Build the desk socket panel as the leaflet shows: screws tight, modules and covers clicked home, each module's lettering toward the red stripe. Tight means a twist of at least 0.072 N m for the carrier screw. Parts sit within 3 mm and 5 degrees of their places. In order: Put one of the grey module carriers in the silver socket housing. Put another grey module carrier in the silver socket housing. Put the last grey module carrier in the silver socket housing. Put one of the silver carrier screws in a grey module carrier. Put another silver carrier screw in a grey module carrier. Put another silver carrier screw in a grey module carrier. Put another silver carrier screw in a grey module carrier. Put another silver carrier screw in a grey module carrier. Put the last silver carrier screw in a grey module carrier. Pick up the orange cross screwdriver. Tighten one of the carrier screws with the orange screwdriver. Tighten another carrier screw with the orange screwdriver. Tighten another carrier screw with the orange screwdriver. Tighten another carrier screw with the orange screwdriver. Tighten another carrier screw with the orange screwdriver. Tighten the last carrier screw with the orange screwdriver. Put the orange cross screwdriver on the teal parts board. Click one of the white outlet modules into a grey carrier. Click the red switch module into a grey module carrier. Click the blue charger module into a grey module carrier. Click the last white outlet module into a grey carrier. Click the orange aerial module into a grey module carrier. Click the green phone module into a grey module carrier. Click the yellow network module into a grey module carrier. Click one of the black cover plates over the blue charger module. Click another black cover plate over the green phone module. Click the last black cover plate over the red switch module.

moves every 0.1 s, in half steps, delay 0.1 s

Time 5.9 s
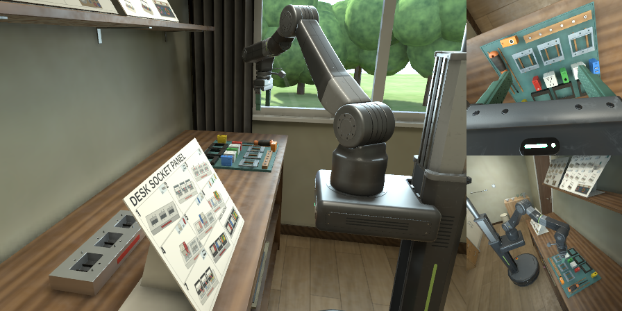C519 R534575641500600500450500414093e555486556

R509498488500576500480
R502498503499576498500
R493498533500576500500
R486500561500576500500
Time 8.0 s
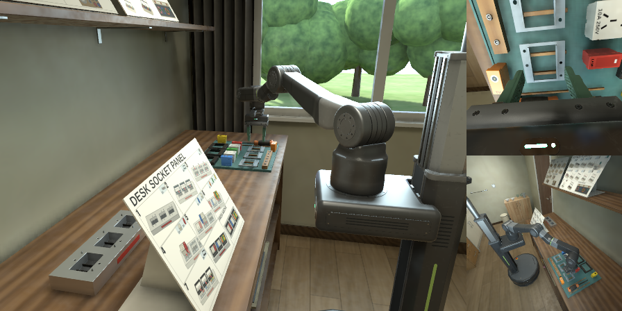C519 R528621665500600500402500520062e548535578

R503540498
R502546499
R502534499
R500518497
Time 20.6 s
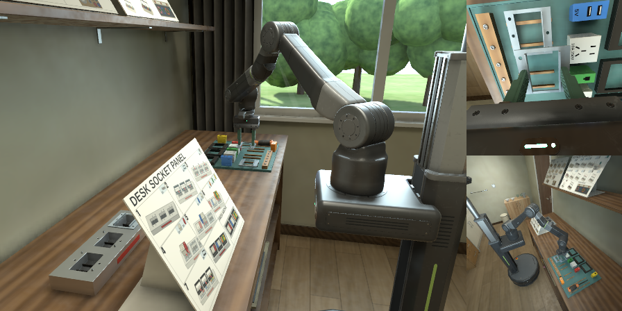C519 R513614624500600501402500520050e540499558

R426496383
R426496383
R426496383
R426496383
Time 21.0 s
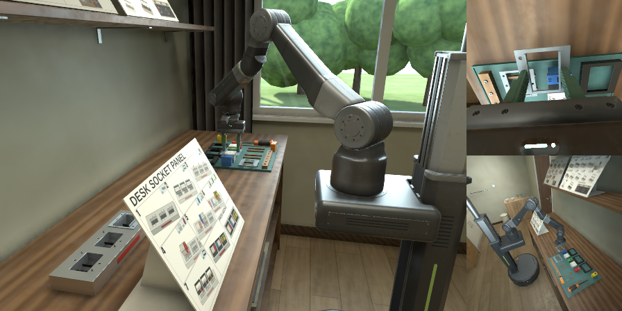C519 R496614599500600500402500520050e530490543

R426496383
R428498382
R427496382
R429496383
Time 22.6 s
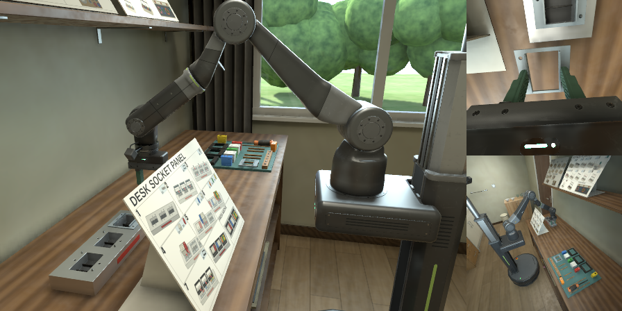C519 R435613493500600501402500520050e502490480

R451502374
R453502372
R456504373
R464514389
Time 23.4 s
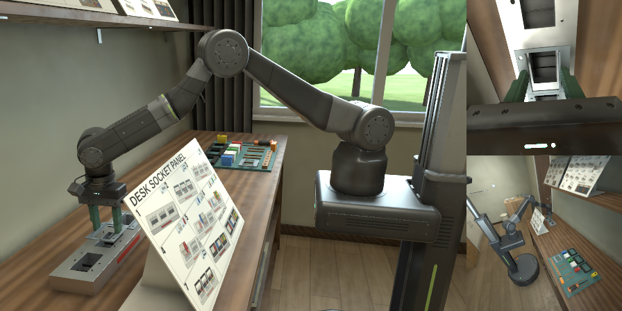C519 R419619449500600501402500520050e495507454

hold
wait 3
R504498505
R505498506
hold
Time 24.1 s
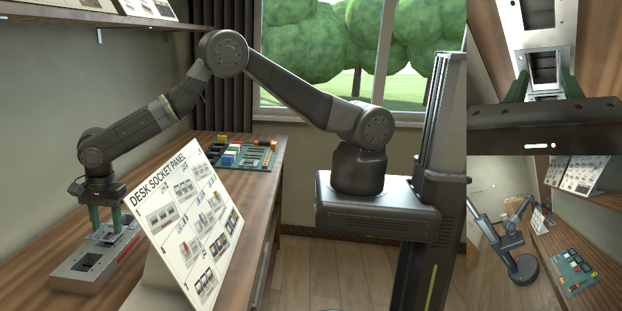C519 R419619449500600500402500520050e495507454

hold
hold
R503510500
R502522499
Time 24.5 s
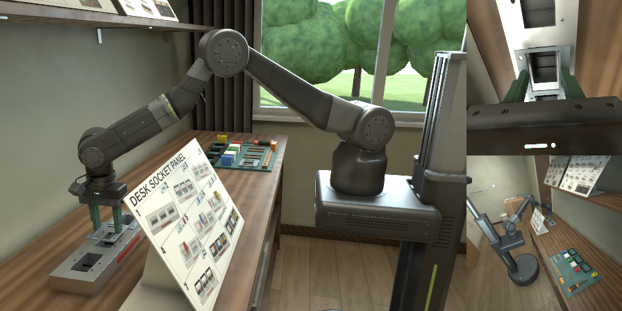C519 R419619450500600500402500520050e495507454

R502520499
R501512502
R502508503
R501508502
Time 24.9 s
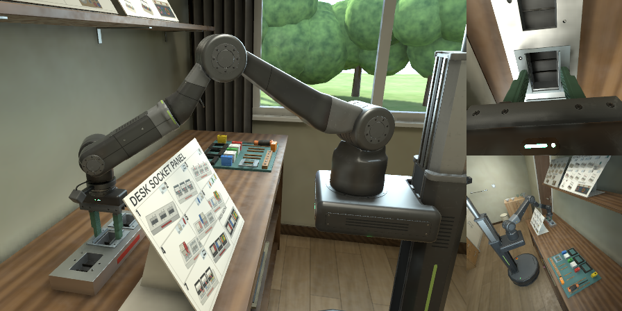C519 R419623449500600500402500520050e494510453

R503504500
hold
hold
R501500502500502500512
hold
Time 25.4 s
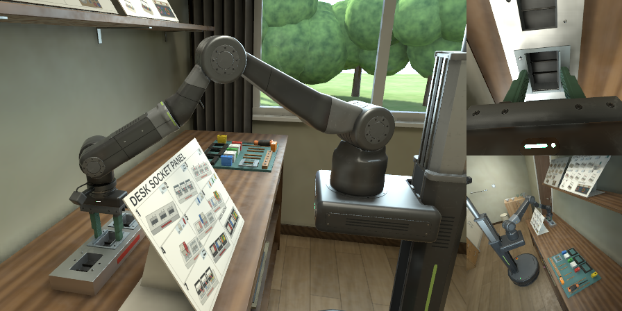C519 R419624449500600500402500520050e494510453

hold
hold
hold
hold
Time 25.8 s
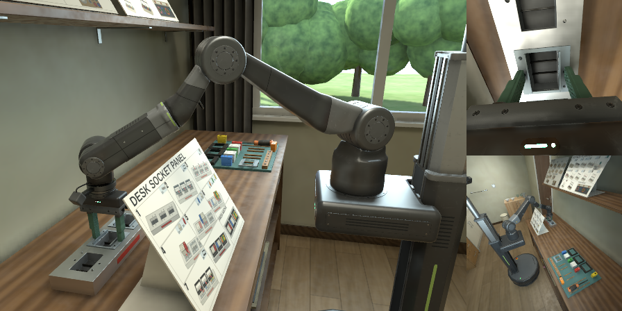C519 R419624449500600500402500521062e494511453

R504482502
R506464511
R518456547
R532462589
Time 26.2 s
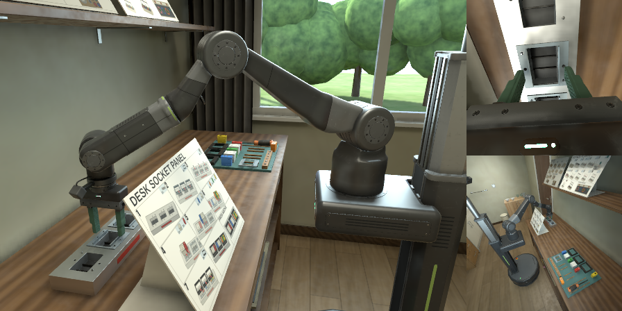C519 R421619454500600500402500521062e496505456

R539472614500498500500
R543486623
R547494625
R549494624
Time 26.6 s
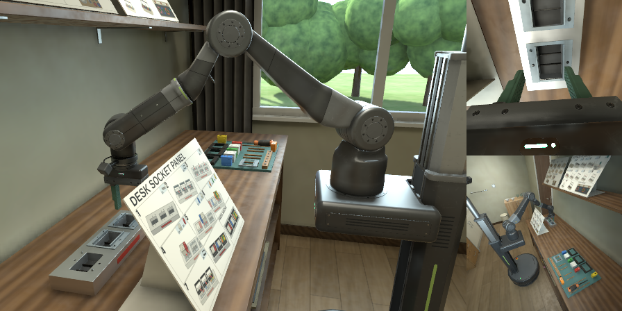C519 R428615476500600500402500520062e498497467

R552494624
R555494622500498500500
R558496619
R561498617
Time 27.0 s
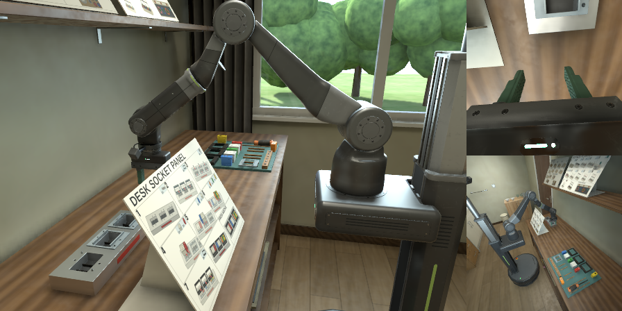C519 R440614503500600500402500519062e502490482

R566498616
R567498615
R569498613
R572498611
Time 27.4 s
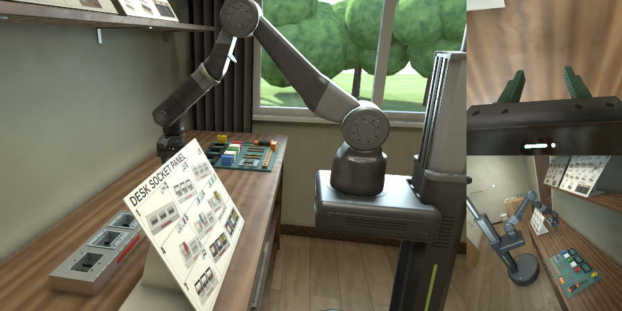C519 R454614529500600500402500519062e507486497

R575500609
R575500609
R577500607
R580500605
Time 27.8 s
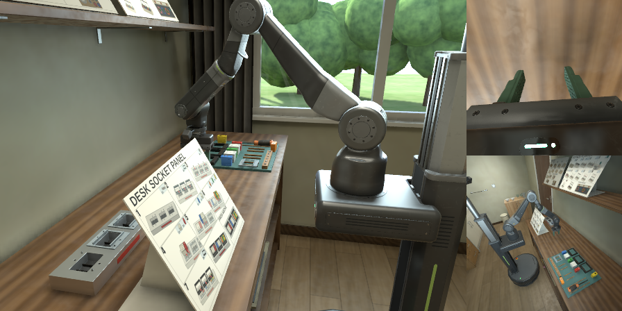C519 R470614553500600500402500519062e514484513

R582500604
R582502604
R580502602502502499500
R582502601
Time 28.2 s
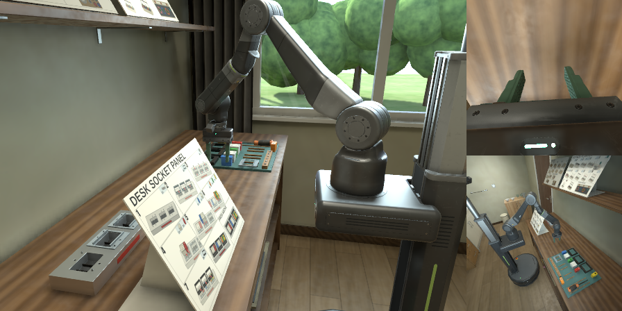C519 R488615577500600500402500519062e522485528

R583500603
R583502603
R582504601
R579508593
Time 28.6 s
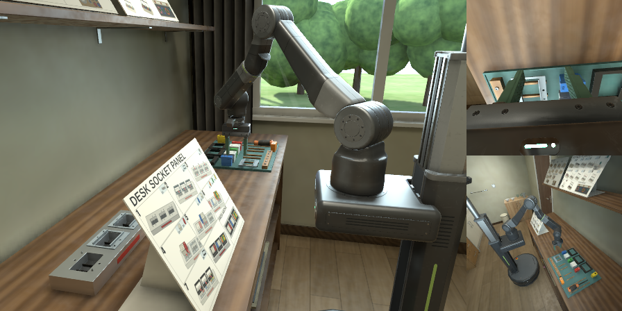C519 R508616603500600500402500520062e534489546

R562518571
R541524547
R519518521
R506504505
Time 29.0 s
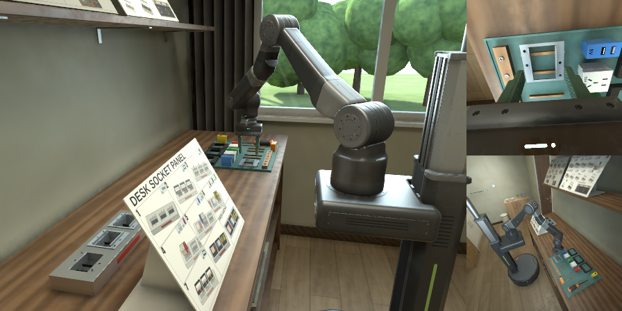C519 R518620614500600500402500520062e539494553

hold
hold
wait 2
R499498496
R500498493
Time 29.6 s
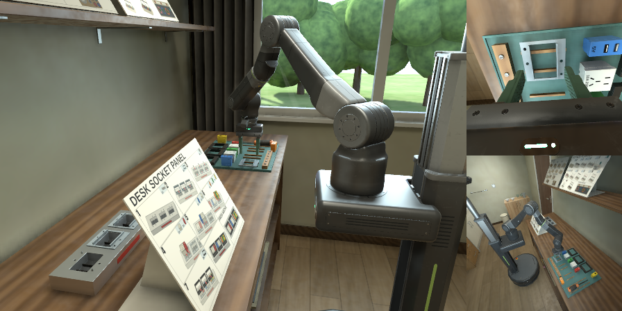C519 R518620615500600500402500520062e539494554

hold
hold
hold
R502522499
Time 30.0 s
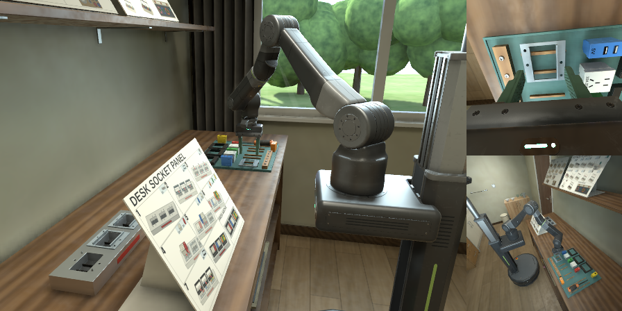C519 R518620614500600500402500520062e539494554

R502542499
R502544499
R500534497
R500518497
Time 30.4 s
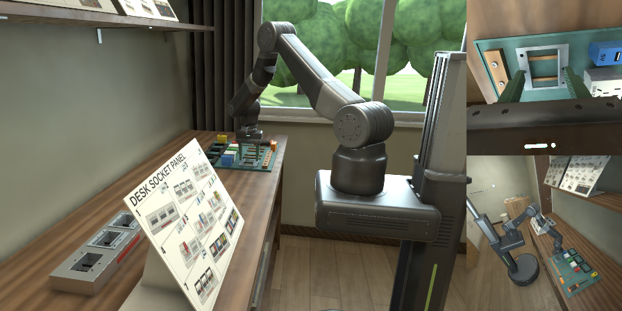C519 R518628614500600500402500520062e537499556

hold
R502498499
hold
R502498499501500502460
R500498497501500502460
R500498497500500500460
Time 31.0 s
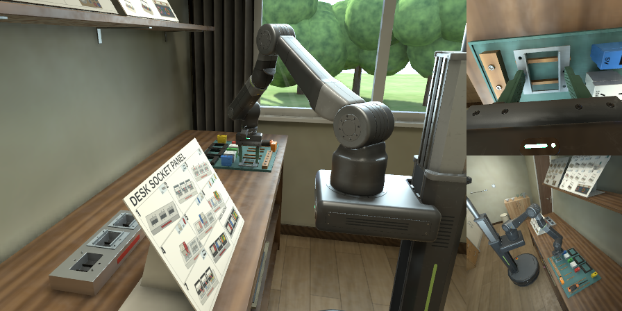C519 R517630614500600500402500520062e536500557

hold
R502498499500500500460
R503498498500500500490
R503490498500500500490
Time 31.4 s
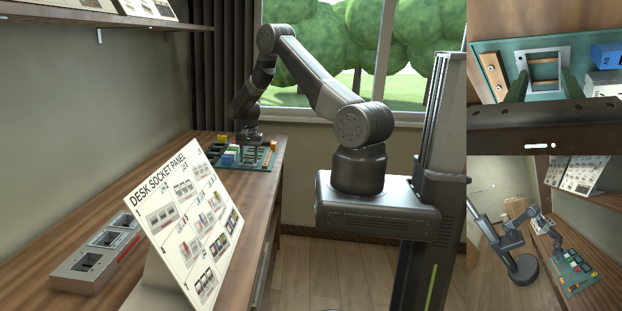C519 R517630614500600500402500520050e536500557

R500452497500500500490
R494414489
R468420454
R435448418
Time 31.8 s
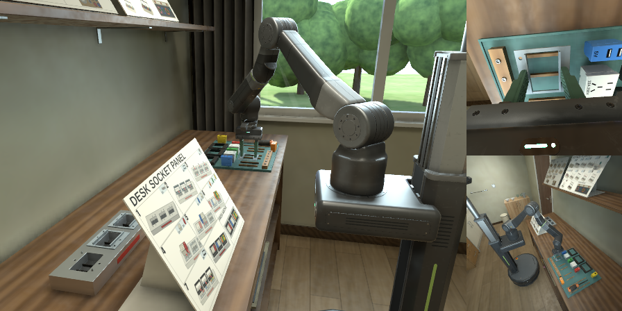C519 R517621613500600500402500520050e538494553

R418474399
R416488393
R415494391
R416494390498498501500
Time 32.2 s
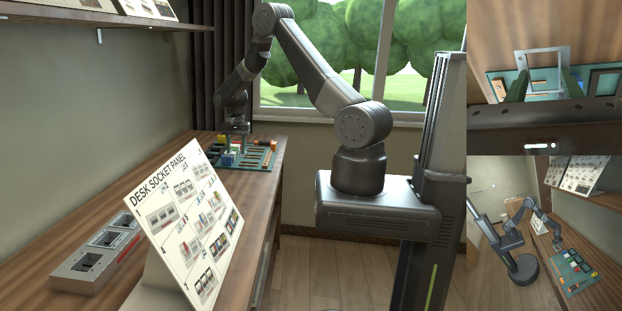C519 R501613593500600501402500520050e531486539

R416494390
R416494390
R418496389
R421496389
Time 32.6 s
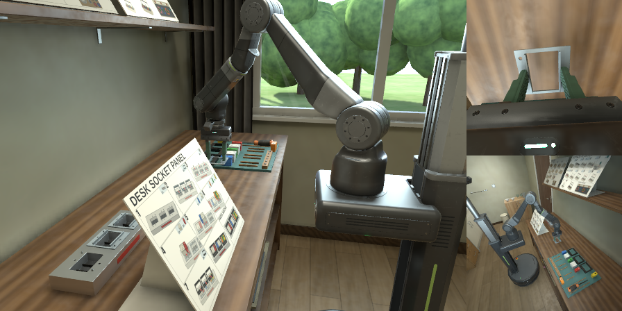C519 R482613569500600500402500519050e521483524

R422496388
R421496387
R424496384498498501500
R429496383
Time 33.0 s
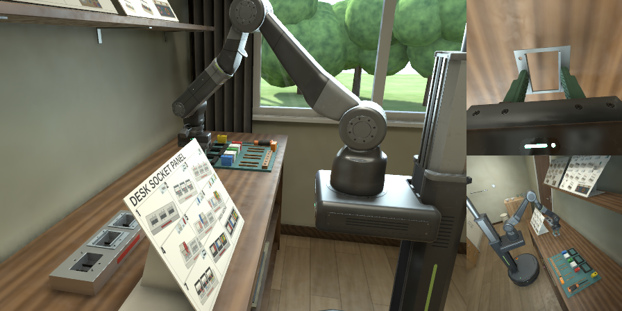C519 R464612545500600500402500519050e513483508

R432496381
R433498380
R438500379
R441500376
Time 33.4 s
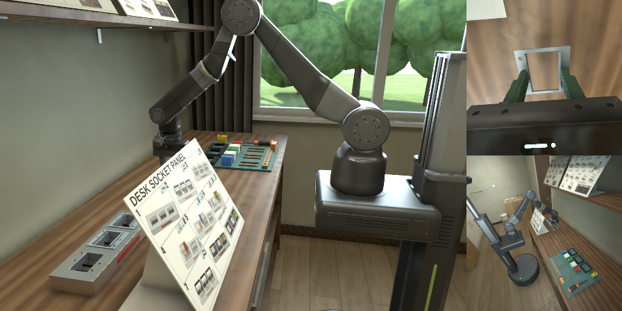C519 R448612519500600500402500519050e507486493

R443500375
R447500374
R451500374
R453500372
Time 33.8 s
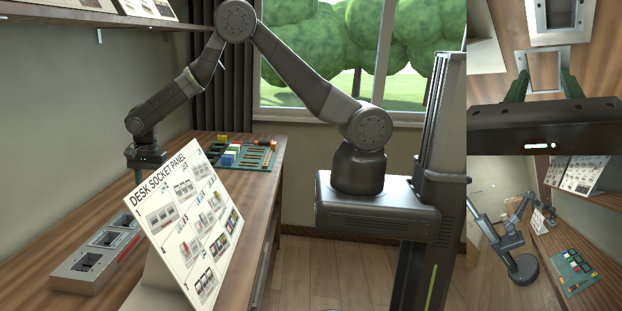C519 R435612491500600500402500519050e502491477

R456502373500502500500
R457504372
R460504372
R463504369
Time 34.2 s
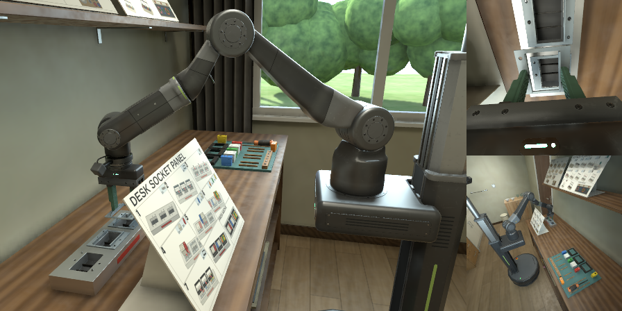C519 R425613462500600501402500520050e499498461

R463504369
R465508375
R474520404498502501500
R486526438
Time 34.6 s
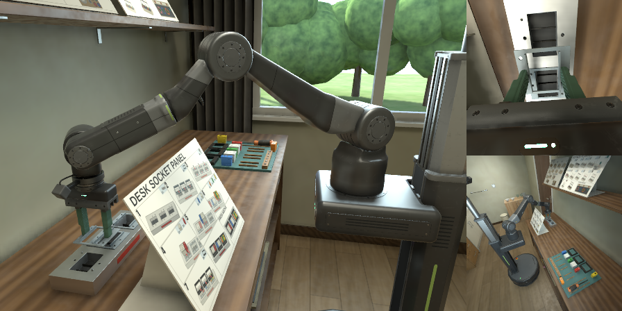C519 R416615434500600501402500520050e496510446

R494518472
hold
hold
hold
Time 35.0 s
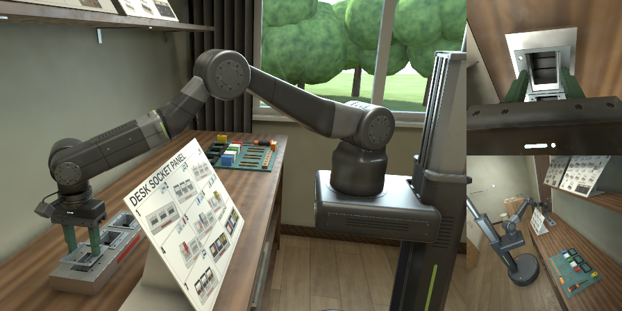C519 R414619425500600500402500520050e495517441

hold
hold
R502498503
R502498506
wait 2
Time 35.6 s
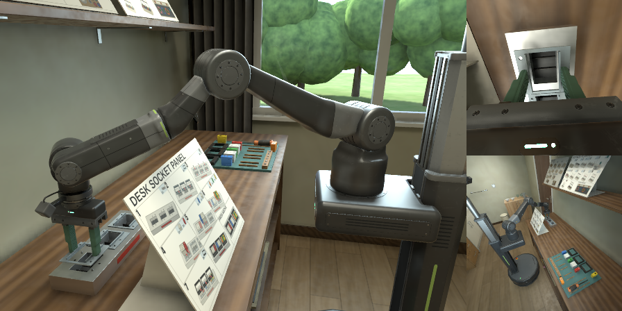C519 R414619425500600500402500520050e495517441

R503496500
hold
R503504500
R503516500
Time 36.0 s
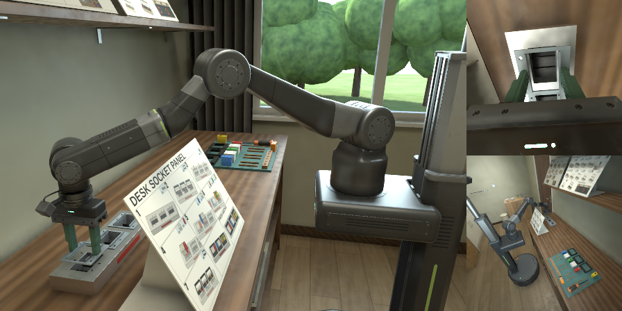C519 R414619426500600500402500520050e495517441

R503520500
R503516500
R503510500
R503508500
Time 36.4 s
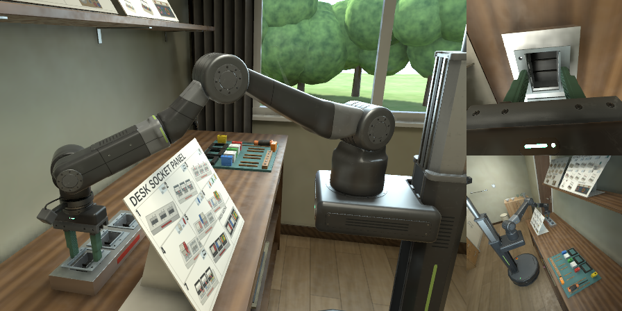C519 R414623425500600500402500520050e494519441

R501506502
R501504502
hold
hold
R503500500500500500512
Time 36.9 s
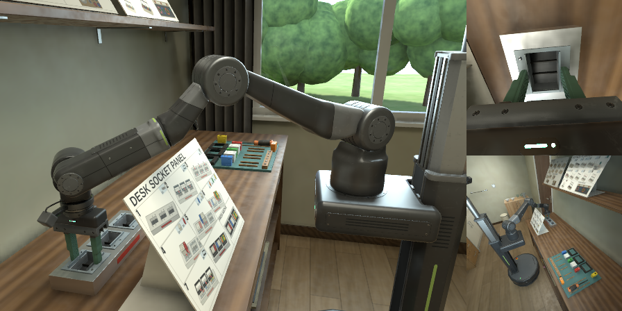C519 R414624425500600500402500520050e494520441

hold
hold
hold
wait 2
R502480503498500501460
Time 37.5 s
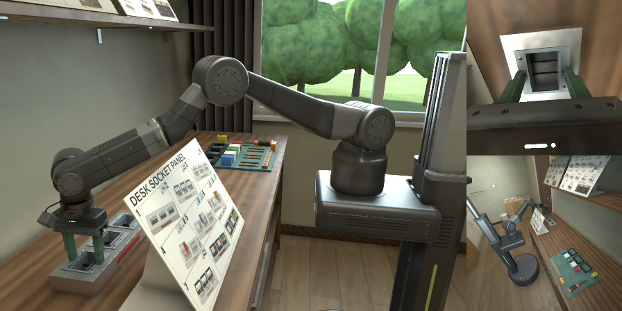C519 R414624425500600500402500520062e494521441

R504464512498498501460
R513454550501492502460
R526458593500486500462
R531470623500482500500
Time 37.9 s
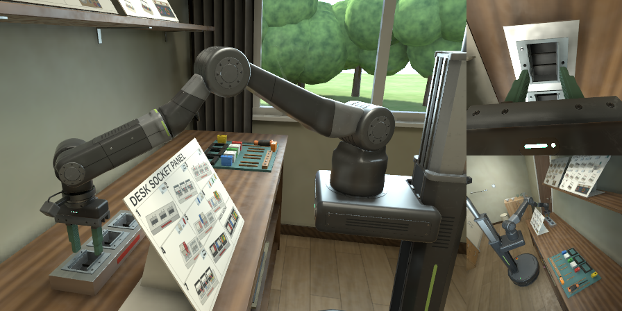C519 R415619430499600500402499518036e496514443

R535484635500480500500
R537492635502480499500
R539492634502480499500
R541492632500480500500
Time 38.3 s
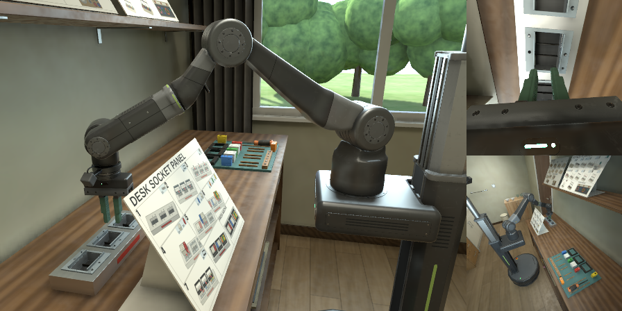C519 R422614458499600500400499503020e498501459

R541492633500480500500
R543492633500478500500
R547494630502478499500
R553494628502478499500
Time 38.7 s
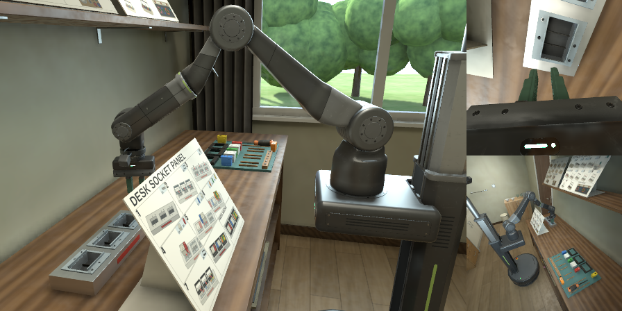C519 R431613487499600500401499487020e500493475

R554494627500476500500
R559496626500476500500
R563496623503476500500
R570498618503474500500
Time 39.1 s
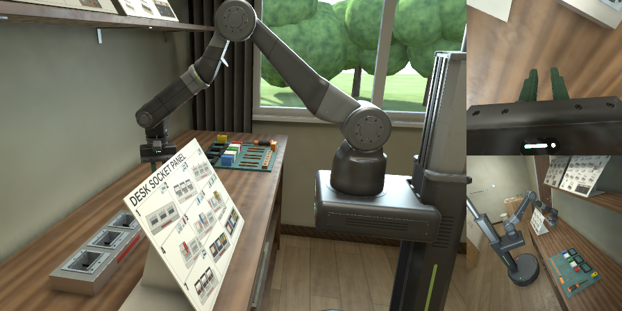C519 R443612515499600499405499470020e504488491

R574498614502472499500
R580498612502470499500
R587500607500468500500
R593502603500466500500
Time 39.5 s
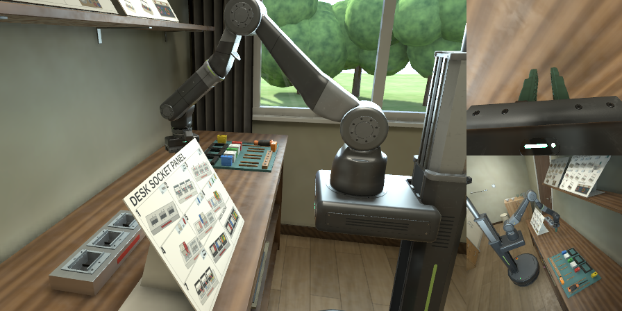C519 R459612541499600500413500450020e511485506

R597502597502466499500
R600502595502468499500
R602504591502468499500
R605504588502466499500
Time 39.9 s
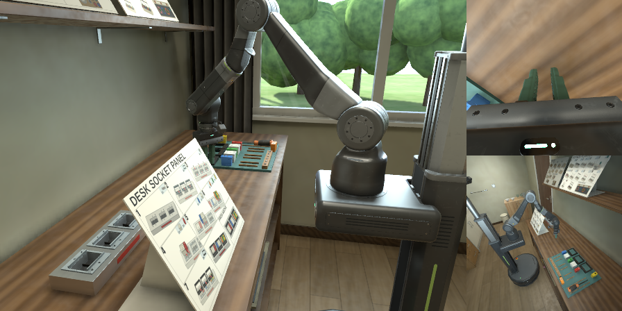C519 R480613563499600500428499430020e520482521

R607504587502466499500
R608504586502466499500
R609504583500464500500
R609504580500464500500
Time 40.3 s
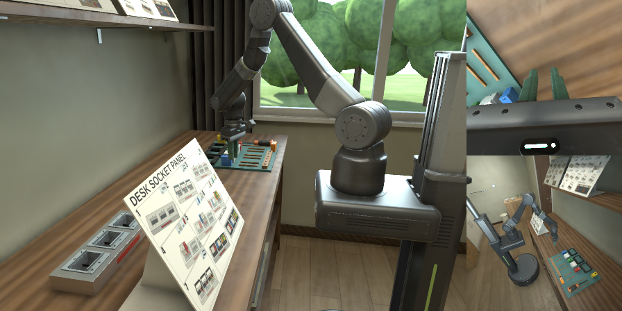C519 R506614585500600500452500412020e534482538

R609508580503466500500
R603520575503468500500
R591534564502472499500
R553540537502482499500
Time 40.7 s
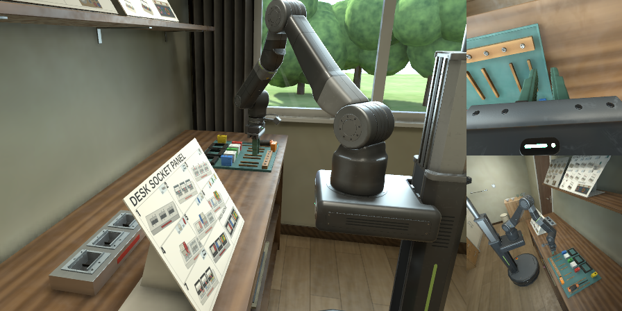C519 R527617601499600500472499404020e543484548

R518536511502494499500
R502522499
hold
hold
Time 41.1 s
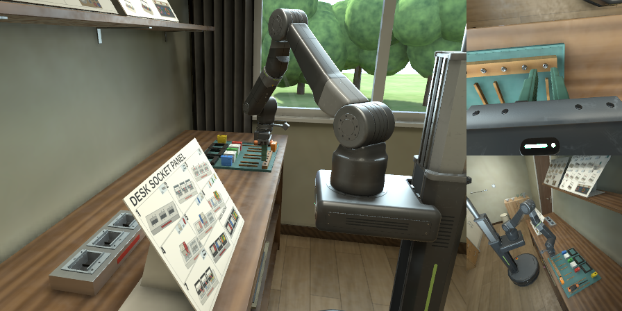C519 R534625606499600500480500402020e545490554

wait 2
R500498497
R499498496
R500498493
hold
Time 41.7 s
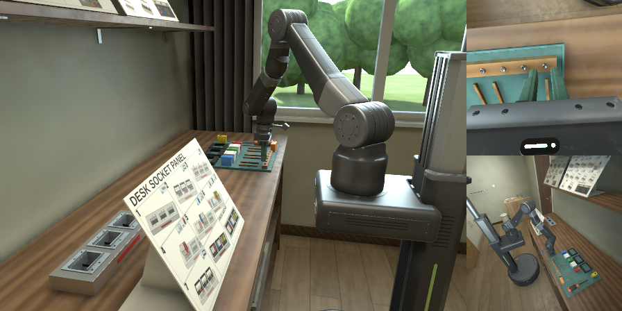C519 R533625606500600500480500402020e545490554

hold
hold
R502506499
R502514499
R500518500
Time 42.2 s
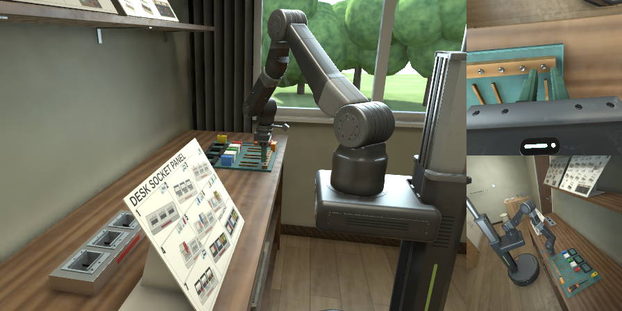C519 R533626606500600500480500402020e545490554

R502518499
hold
hold
R500498497
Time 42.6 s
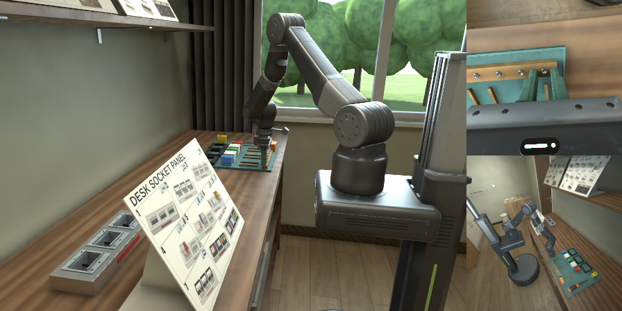C519 R533629606500600500480500402020e544492556

hold
R502498499500500500494
R502498499
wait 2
R500498497500500500495
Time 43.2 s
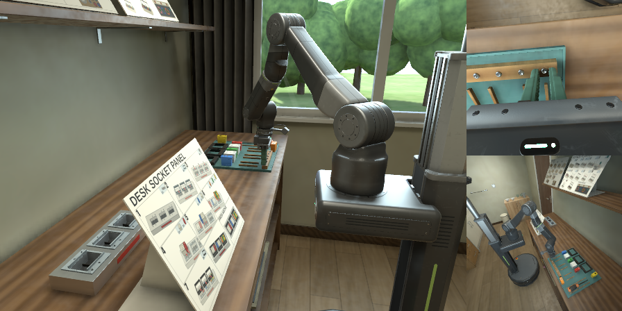C519 R533629606500600500480500402014e544492556

hold
R502498499500500500497
hold
R502496499
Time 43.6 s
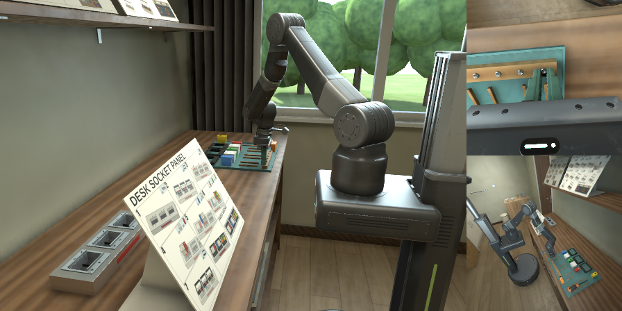C519 R533629606500600500480500402008e544492556

R500484497
R500468497
R500446497
R494432492
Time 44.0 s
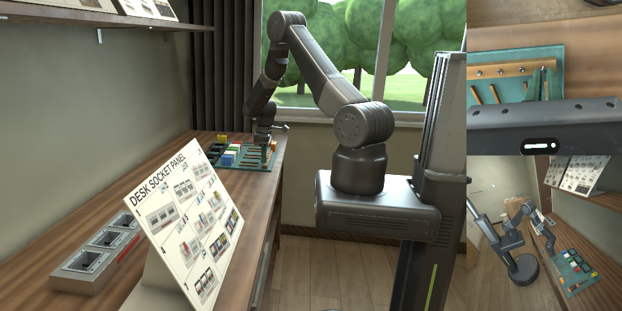C519 R533626606500600500480500402008e545490554

R462434466
R424450437500498500500
R401470420
R396486413500498500500
